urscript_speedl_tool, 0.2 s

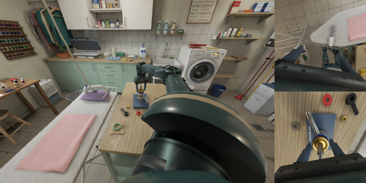R 33 429 685, 0 100 0, -96 0 -29, 60. L -515 137 -149, 0 100 0, 53 0 85, 110. Base. Head -58 33. Camera 564, 0 55 84, 100 0 0

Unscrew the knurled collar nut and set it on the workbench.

speedl(in_tool([0.000, 0.000, 0.000, 0.00, 0.00, 0.00]), a=5) # right
rq_move(104) # right
speedl(in_tool([0.000, 0.000, 0.000, 0.00, 0.00, 0.00]), a=5) # left
rq_move(0) # left
set_base([0.000, 0.000, 0.00])
set_head([0.00, 0.00])
